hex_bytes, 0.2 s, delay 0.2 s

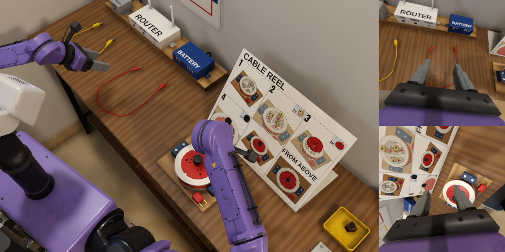R 60 896 518, 19 90 39, -25 43 -87, 57. L -333 896 859, 54 72 43, 63 0 -78, 59. Camera 1089, -4 83 55, 100 4 0

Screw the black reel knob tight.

8008008008008008005B8800800800800800800601
